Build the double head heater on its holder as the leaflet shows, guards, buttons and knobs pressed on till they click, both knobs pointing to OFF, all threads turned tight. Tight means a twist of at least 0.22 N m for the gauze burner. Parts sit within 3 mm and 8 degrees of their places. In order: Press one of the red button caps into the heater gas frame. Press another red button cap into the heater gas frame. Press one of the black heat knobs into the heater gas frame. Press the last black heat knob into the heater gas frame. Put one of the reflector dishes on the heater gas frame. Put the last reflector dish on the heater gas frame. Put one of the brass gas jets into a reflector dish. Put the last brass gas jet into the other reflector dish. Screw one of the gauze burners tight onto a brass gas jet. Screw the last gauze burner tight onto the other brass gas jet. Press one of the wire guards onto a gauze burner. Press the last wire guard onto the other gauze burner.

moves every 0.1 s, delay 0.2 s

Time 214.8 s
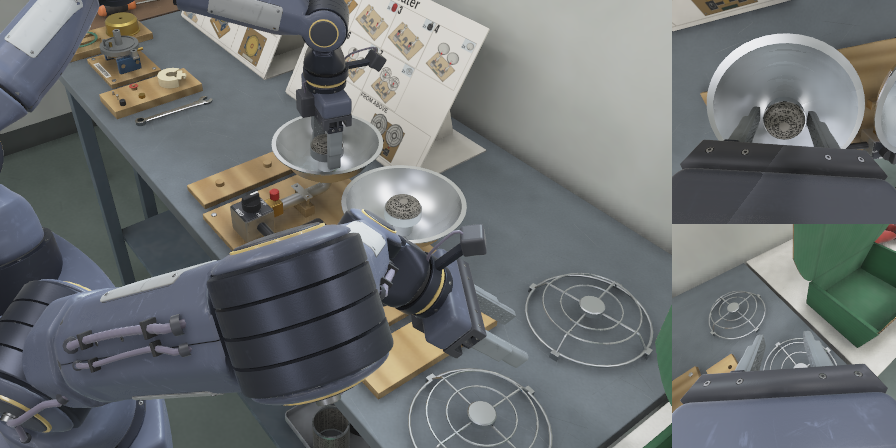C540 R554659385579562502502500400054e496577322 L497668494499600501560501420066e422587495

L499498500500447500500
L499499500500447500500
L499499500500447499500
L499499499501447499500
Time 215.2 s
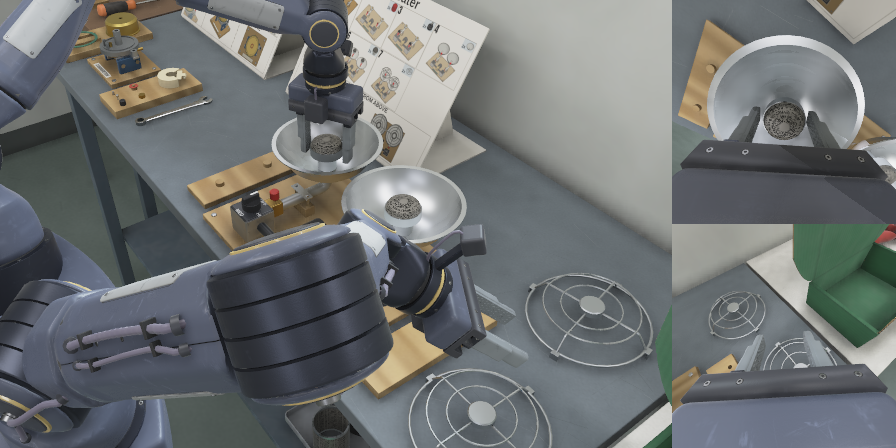C540 R554659385579562502502500400054e496577322 L497668494499600500597501476066e423583492

L498499500500447500500e504495493
L499499500500448500500
L499500500500448500500
L499499499500448500500
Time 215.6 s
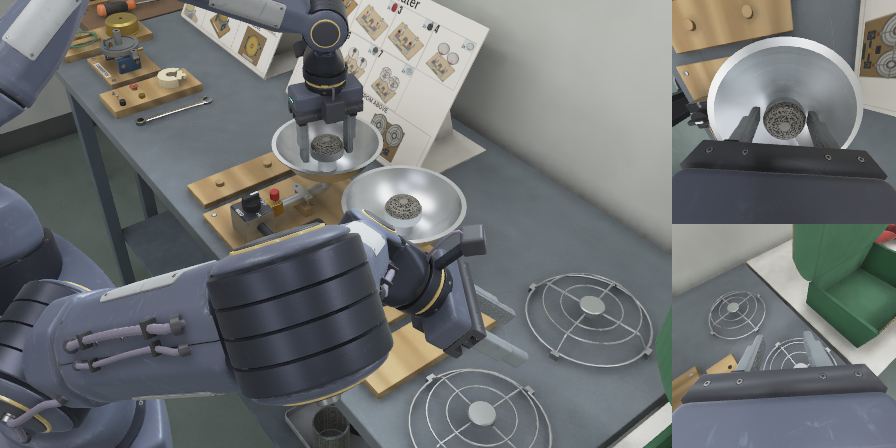C540 R554659385579562502502500400054e496577322 L497668494500600500584500554066e425580488

L499499500501448499500
L499499500501447499500
L498499500500448500500
L499499500500448500500
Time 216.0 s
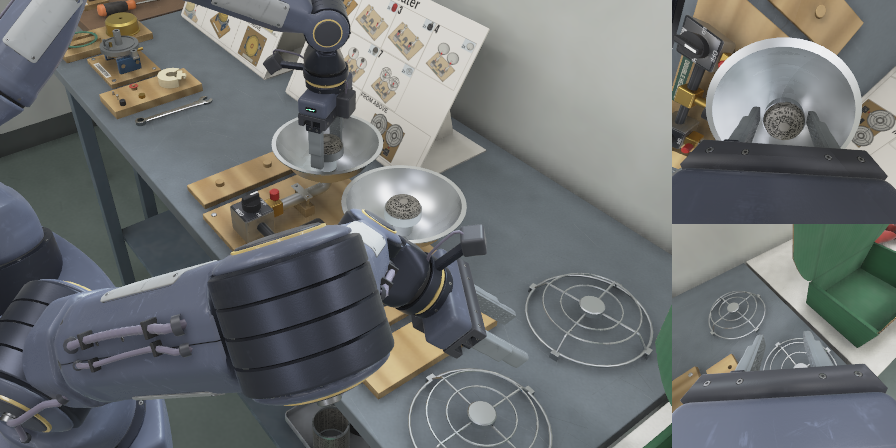C540 R554659385579562502502500400054e496577322 L497668494500600501520499598066e426576483

L499499500500447499500
L498499500500447499500e504497491
L498499500500448500500
L499500500500447500500
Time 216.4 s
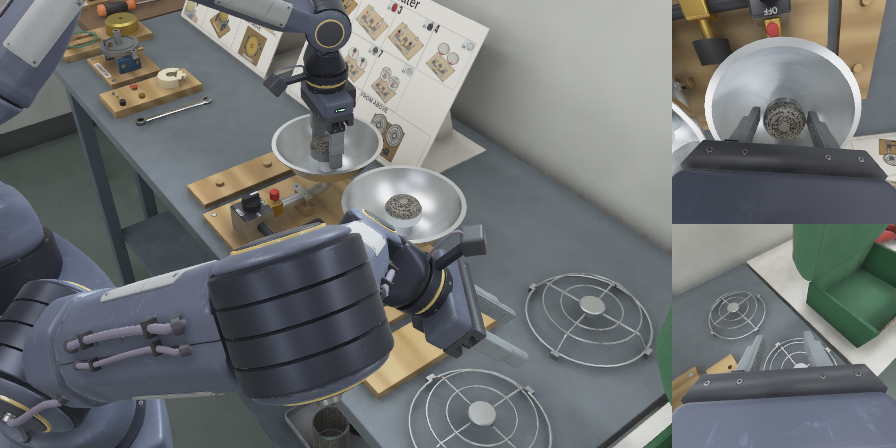C540 R554659385579562502502500400054e496577322 L497668494500600501444499583066e428574478

L499500500500447499500
L499500500500447499500
L499499500501448500500
L499499500501448500500
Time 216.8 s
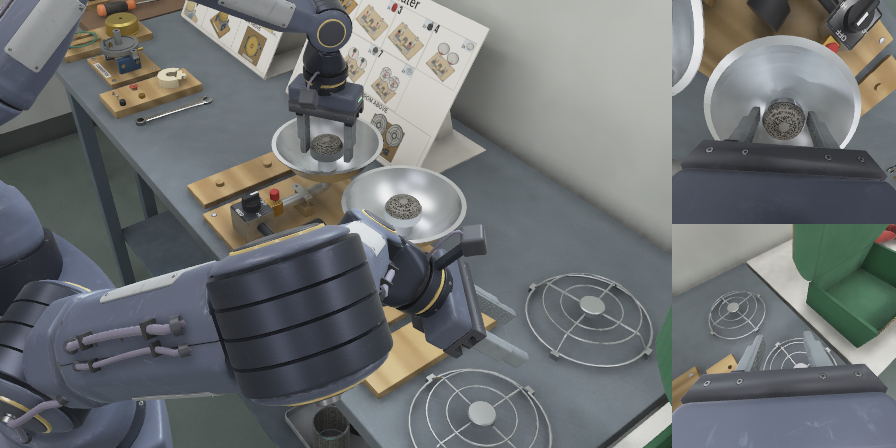C540 R554659385579562502502500400054e496577322 L497668494500600501401500517066e431572473

L499499500500448499500
L498499500500452499500
L498499500500470500500
L499500500500490500500
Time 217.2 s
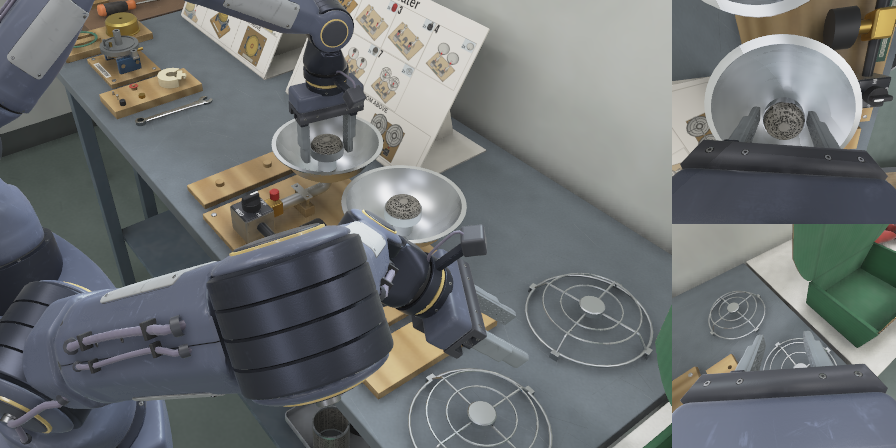C540 R554659385579562502502500400054e496577322 L497668494500600501419500442066e434571466

L499500500
L499499500500500500483
hold
hold
